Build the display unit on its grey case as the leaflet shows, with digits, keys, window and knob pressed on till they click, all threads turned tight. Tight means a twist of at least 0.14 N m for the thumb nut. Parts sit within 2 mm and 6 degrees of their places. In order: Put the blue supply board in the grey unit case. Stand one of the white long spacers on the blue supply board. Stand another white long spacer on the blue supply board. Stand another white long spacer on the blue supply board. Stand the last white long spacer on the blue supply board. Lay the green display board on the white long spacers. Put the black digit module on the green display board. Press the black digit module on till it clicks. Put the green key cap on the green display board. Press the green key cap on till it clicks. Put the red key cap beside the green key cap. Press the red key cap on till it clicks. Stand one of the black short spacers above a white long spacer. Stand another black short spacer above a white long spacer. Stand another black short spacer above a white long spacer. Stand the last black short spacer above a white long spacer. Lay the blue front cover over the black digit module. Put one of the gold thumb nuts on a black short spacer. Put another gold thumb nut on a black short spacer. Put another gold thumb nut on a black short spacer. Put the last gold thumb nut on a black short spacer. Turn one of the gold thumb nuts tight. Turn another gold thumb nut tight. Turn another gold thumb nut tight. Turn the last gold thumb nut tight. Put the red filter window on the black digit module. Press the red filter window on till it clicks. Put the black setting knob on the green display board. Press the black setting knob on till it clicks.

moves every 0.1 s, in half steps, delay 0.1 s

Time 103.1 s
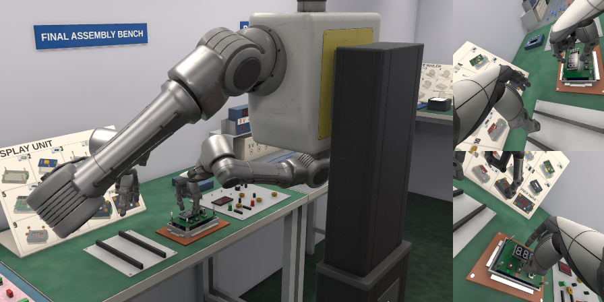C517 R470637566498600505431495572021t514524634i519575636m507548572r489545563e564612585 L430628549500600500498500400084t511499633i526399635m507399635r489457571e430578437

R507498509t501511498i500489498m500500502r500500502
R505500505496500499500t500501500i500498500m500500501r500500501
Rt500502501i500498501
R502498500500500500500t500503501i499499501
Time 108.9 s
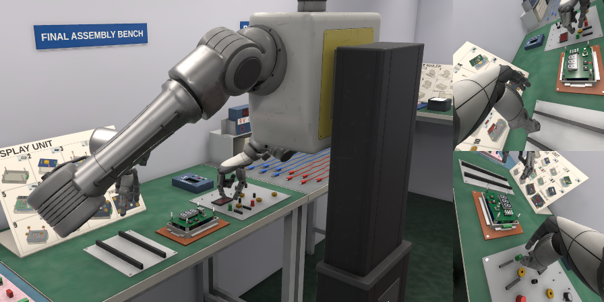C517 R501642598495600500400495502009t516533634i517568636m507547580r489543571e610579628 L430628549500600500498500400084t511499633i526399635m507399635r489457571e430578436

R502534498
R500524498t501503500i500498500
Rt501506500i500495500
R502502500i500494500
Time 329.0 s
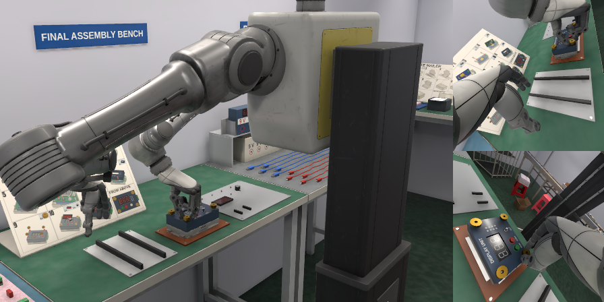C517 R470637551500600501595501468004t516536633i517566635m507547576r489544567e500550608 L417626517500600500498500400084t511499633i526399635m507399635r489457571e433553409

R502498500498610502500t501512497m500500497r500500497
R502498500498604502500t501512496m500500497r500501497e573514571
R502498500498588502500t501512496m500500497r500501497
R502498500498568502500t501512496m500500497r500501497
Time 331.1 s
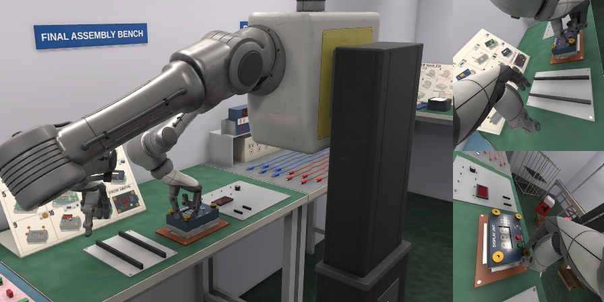C517 R470636551500600499595500530009t516533634i517570635m507547571r489545564e495547600 L417626517500600500498500400084t511499633i526399635m507399635r489457571e433553409

R504498501502478500500t500499500
R504498501502522500500t500501500i499501500
R504498501500566500500t500506498i500497499m500500499r500500499
R502498500500598500500t501507498i501495499m500500496r500500497
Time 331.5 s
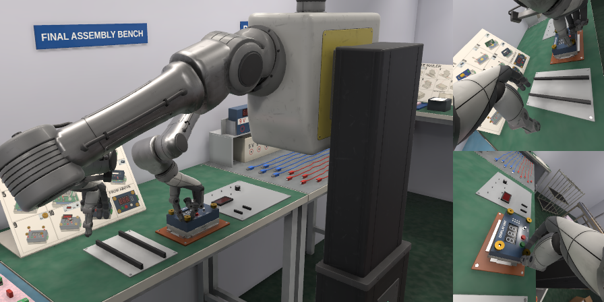C517 R470636551500600500587500550008t516534634i517569635m507547580r489544571e493545597 L417626517500600500498500400084t511499633i526399635m507399635r489457571e432553409

R502498500500612500500t501508498i501494499e536524551
R502498500498614500500t501508498i501493498m500500497r500500497
R502498500498616500500t501509498i501492498m500500497r500500497e557520572
R504498501498616500500t501510497i501491497m500500497r500500497
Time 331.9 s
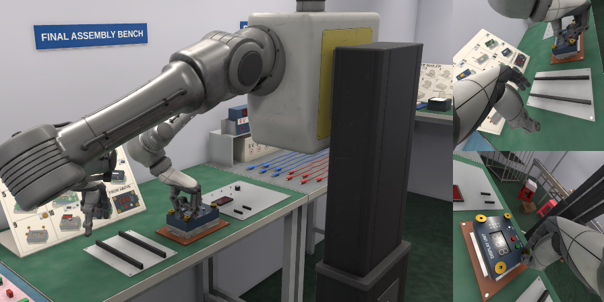C517 R470636551499600501598501479004t516537634i517568635m507547576r489544568e500550607 L417626517500600500498500400084t511499633i526399635m507399635r489457571e433553409

R502498500498612500500t501511497i501490497m500500497r500500497e570514577
R502498500498604500500t501512496i501489496m500500497r500501497
R502498500498586502500t501513496i501488496m500500497r500501497
R502498498498564502500t501509497i501491497r500500498
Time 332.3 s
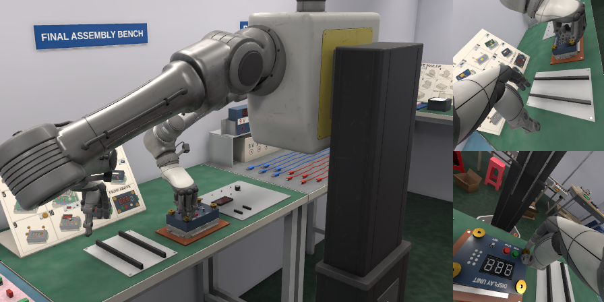C517 R470637551501600501554501416004t516537634i517567635m507547572r489544564e514553622 L417626517500600500498500400084t511499633i526399635m507399635r489457571e433553409

R502498498498526502500t500503499i500497499m500500501r500499501
R502498498498486502500t500499500i500501500m500500502
R500498498500444502500r500500502
R500498498500414500500i501501500e433486442
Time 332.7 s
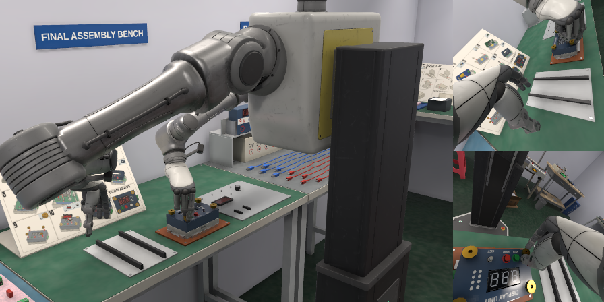C517 R471636551500600500534500406005t516536634i517568635m507547572r489544564e519554627 L417626517500600500498500400084t511499633i526399635m507399635r489457571e433553409

R502496500500392500500t500499500i501501500
R504496501500382500500i500501500
R506496501502380500500e423478412
R506498501502378498500
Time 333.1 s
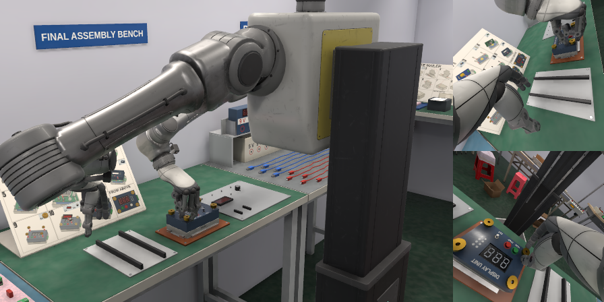C517 R470636551499600499586500449008t516535634i517570635m507547572r489544565e506552614 L416626516500600500498500400084t511499633i526399635m507399635r489457571e433553409

R504498501502378498500t500497500m500500502r500500502
R504500501502382500500t500499501i499501501m499500508r500500507e454474434
R504498501504402501500t500499500i500498500
R504498501504432501500i500497500m500500505r500500504
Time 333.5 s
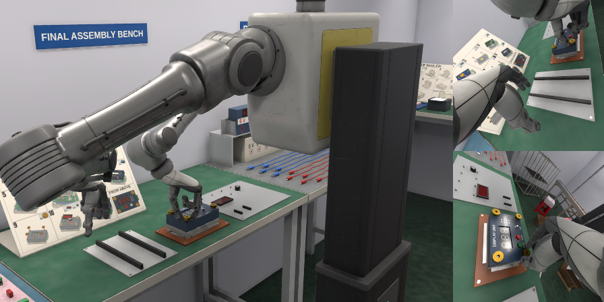C517 R470637551500600499592501539010t516533634i517571635m507547578r489544569e493545598 L417626517500600500498500400084t511499633i526399635m507399635r489457571e433553409

R504498501502478500500i500495500
R504498501500522500500
R502498502500566500500i500496500
R502500500500596500500t500503499i500497499
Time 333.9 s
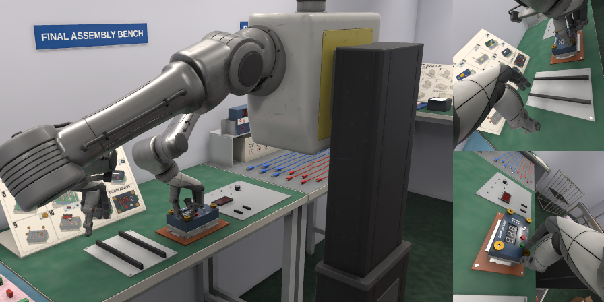C517 R471636551499600500587500550008t516533634i517567636m507547580r489544571e493545597 L417626517500600500498500400084t511499633i526399635m507399635r489457571e432553409

R502498500500612500500t500508498i501493497m500500497r500500498e538524553
R502498500498614500500t501513497i502488496r500500497
R500498500498616500500t501512497i502487496m500500496r500500497e555520570
R502498498498616500500t501511497m500500497r500500497
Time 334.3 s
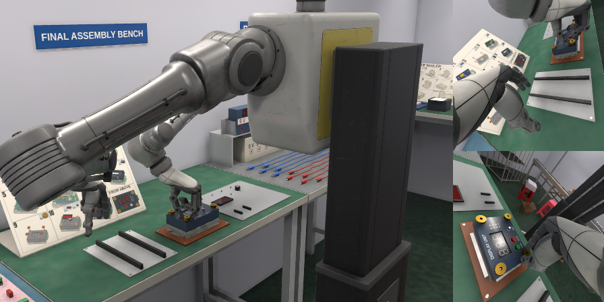C517 R471637551500600501598501479005t516535633i517566635m507547578r489544570e500550608 L417626517500600500498500400084t511499633i526399635m507399635r489457571e433553409

R502496498498610502500t500511497i502486496m500500497r500500497
R502498500498602502500t500511497m500500497r500500497e571512571
R500498500498586502500t501512497m500500497r500500497
R500498500498564502500t500509498i501490497
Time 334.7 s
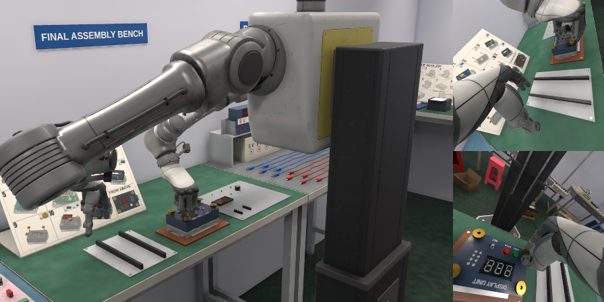C517 R471637551500600501554501416005t516535634i517565635m507547574r489544566e514553623 L417626517500600500498500400084t511499633i526399635m507399635r489457571e433553409

R500498500498524502500t500503499i500497499m500500501r500500501
R500498500498486502500t500500499i500501500m500500502r500500502
R500498500500444500500t500499500
R500498498502412500500t500499500
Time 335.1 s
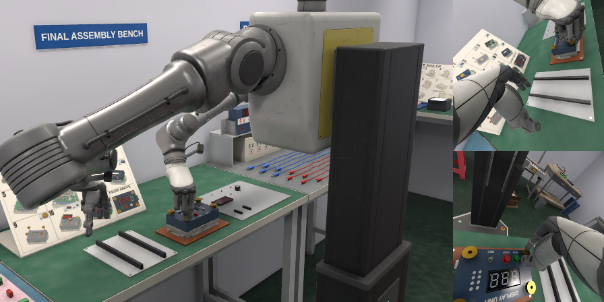C517 R471636551500600500534500406006t516535634i517567636m507547574r489544565e519554627 L417626517500600500498500400084t511499633i526399635m507399635r489457571e433553409

R502498498502390500500t500498500i500500499e419482424
R504496501500382500500t500497500i500502500
R506496503500378500500i500501500e425478415
R506498501502378498500t500499500
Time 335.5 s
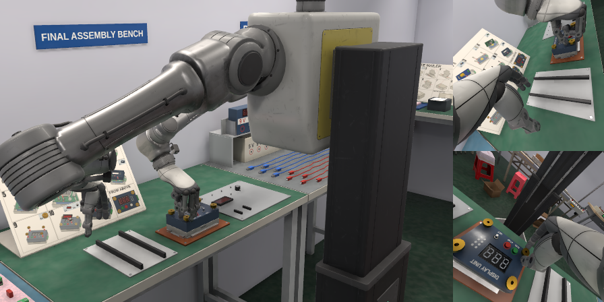C517 R470636551499600500586501449009t516533634i517569635m507548575r489544566e505552614 L416626516500600500498500400084t511499633i526399635m507399635r489457571e433553409

R504500501504378499500i500501500m500500502r500500502
R504500501502380498500t500501501i500498500m499500506r500500505e455474432
R504498501502400500500t500503501i500495500
R504498501502430500500t501504500r500500503
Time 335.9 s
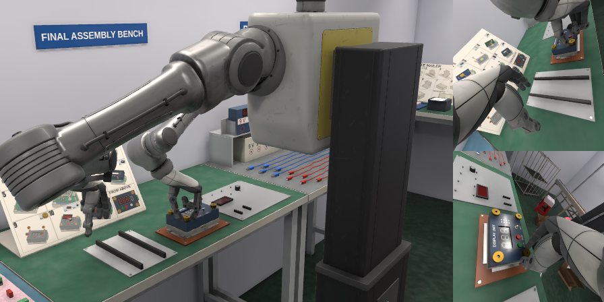C517 R470637551500600499595501530010t516532634i517570636m507547577r489544568e495547600 L417626517500600500498500400084t511499633i526399635m507399635r489457571e433553409

R504498501502476498500
R502498500502522500500t500505498i500495498m500500499
R502498500500566500500t501510497i502490496m500500496r500500497
R502498500500598500500t501514496i502486495e526522539
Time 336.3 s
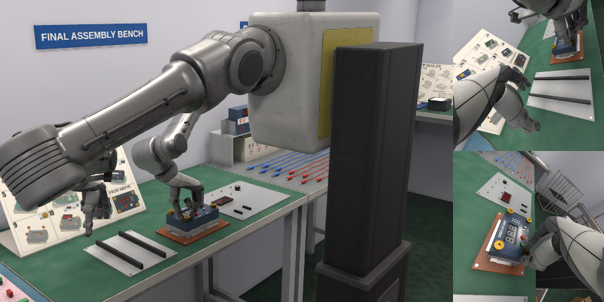C517 R470637551500600500590500545006t516535634i517566635m506548580r489544571e494547599 L417626517500600500498500400084t511499633i526399635m507399635r489457571e433553409

R504496501500612500500t501513496m500500497r500500497
R502496500500616500500t501513496m500500497r500500497
R502496500498614500500t501512496m500500497r500500497e555520570
R502496500498614500500t500512496m500500497r500500497
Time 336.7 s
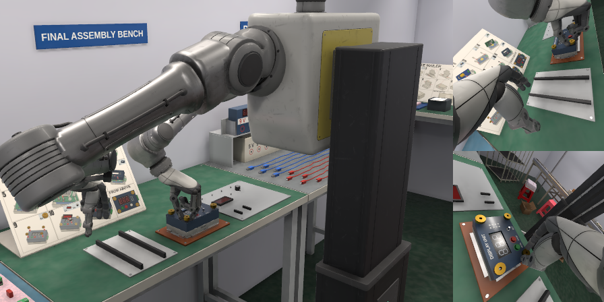C517 R470637551500600501598501478005t516536634i517565635m507548576r489544567e500550608 L417626517500600500498500400084t511499633i526399635m507399635r489457571e432553409

R502496500498612502500t500512496m500500497r500501497e570514577
R502498500498604502500t500512497m500500497r500501497
R502498500498588502500t500512497m500500497r500501497
R502498500498568502500t500512496m500500497
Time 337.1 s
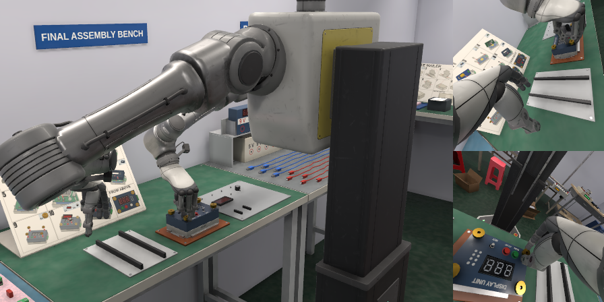C517 R470637551500600501547501412005t516536634i517565635m507548572r489545563e517554625 L417626517500600500498500400084t511499633i526399635m507399635r489457571e433553409

R500498500498538502500t500513496m500500497r500501498
Rt500512496
Rt500512496r499501499
Rt500512496
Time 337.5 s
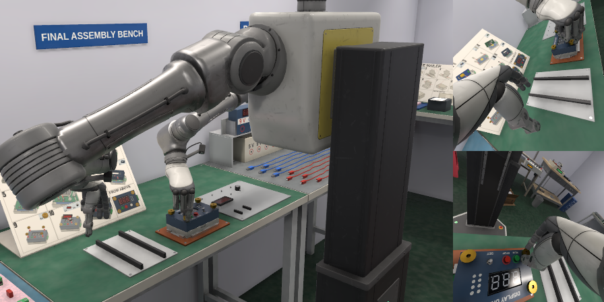C517 R470637551500600500525500403005t516536634i517565635m507548569r489546561e521555628 L417626517500600500498500400084t511499633i526399635m507399635r489457571e433553409

R502496500500498500500t500509497i501490497
R502496500500488500500t500503499i501497499r501500500e487492494
R502496500500472502500t500499500i500501500
R502498500500442502500
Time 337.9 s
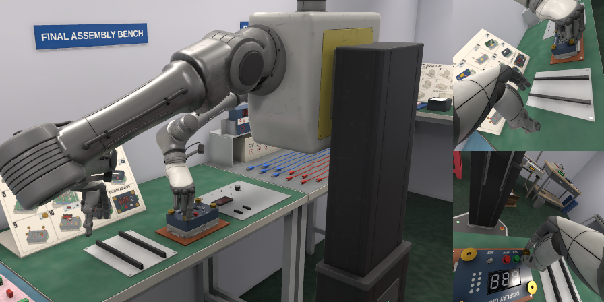C517 R470637551500600500531500405006t516535634i517566635m507548568r489546560e520554628 L417626517500600500498500400084t511499633i526399635m507399635r489457571e433553409

R502496498500414500500t500499500
R502496498502394500500t500499500i500500499e419484424
R504498501502382500500t500498500i500501499
R504498501502380498500e425478413
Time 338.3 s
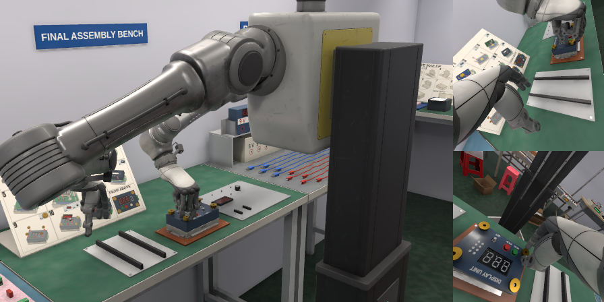C517 R470636551499600500580501440008t516534634i517568635m507548568r490546560e509552618 L417626517500600500498500400084t511499633i526399635m507399635r489457571e433553409

R504498501502378498500
R504498501502378500500t500499500m500500502r500499502
R504500501502382500500t500500501i500501501m500499512r500497511e456476434
R504500501504404501500t501504501i500498501
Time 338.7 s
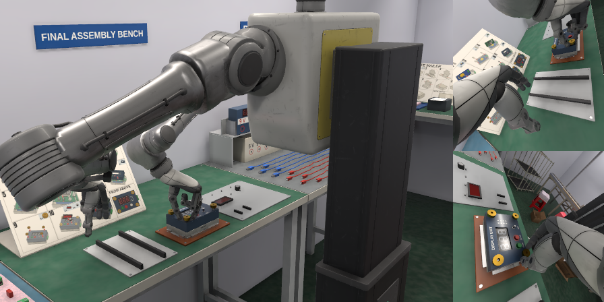C517 R470637551499600499598501521010t516532634i517569635m507548570r490545562e497549603 L417626517500600500498500400084t511499633i526399635m507399635r489457571e433553409

R504498501504432501500
R504498501502478500500t501505500i500495500
R504498501500522500500t500503499i500498499
R504498501500566500500t501508498i501492498m500500499r500500499
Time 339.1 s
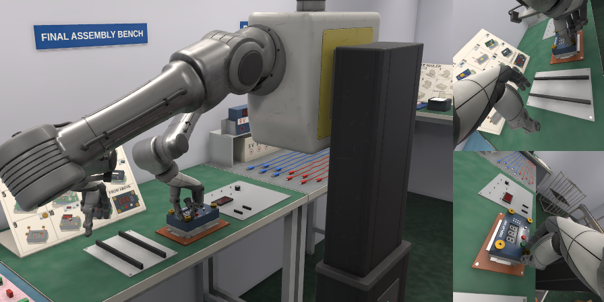C517 R470637551500600500587500550006t516535635i517568636m507547580r490543571e493546597 L417626517500600500498500400084t511499633i526399635m507399635r489457571e433553409

R502498500500598500500t501513496i502488496m500500496r500500497e524520536
R502498500500612500500t501515495i502486496
R502498500500616500500t501516495i502485495m500500497r500500497
R504498501498616500500t501517494i502484494m500500497r500500497e557522572
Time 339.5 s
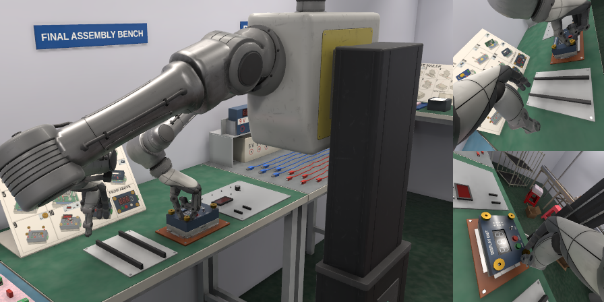C517 R470637551500600501599501489004t516537634i517566635m507547577r490543568e497549604 L417626517500600500498500400084t511499633i526399635m507399635r489457571e433553409

R502498500498614500500t502518494i503483494m500500497r500500497
R502498500498610502500t502518494m500500497r500500497
R502498498498606502500t502518494m500500497r500501497e573514573
R502496500498588502500t501518494m500500497r500501497
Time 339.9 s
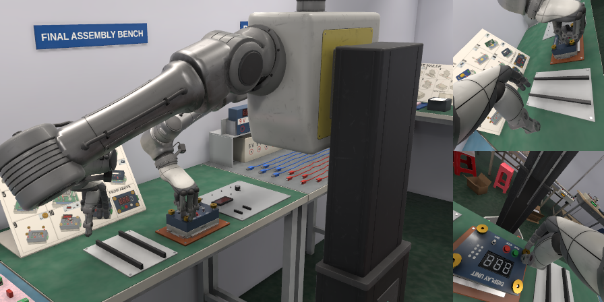C517 R470637551500600501561501421004t516537634i518566635m507547573r490543564e510553619 L417626517500600500498500400084t511499633i526399635m507399635r489457571e433553409

R502498500498564502500t501514496i501487496
R502498498498526502500t500505499i500496499m500500501r500499501
R502498498498488502500t500499500i500501500m500500502r500499502
R500498498500446500500
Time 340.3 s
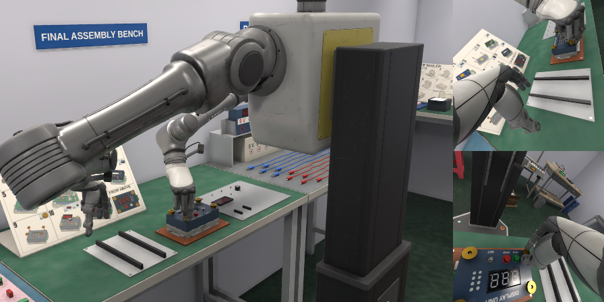C517 R471637551500600500531500405005t516536635i517566635m507547572r490544563e520554628 L417626517500600500498500400084t511499633i526399635m507399635r489457571e433553409

R500496498500416500500i500501500
R502496500500398500500t500499500e425484429
R504496501500388500500t500498500i500502500
R506498501502384500500t499497499i500503499e427478417
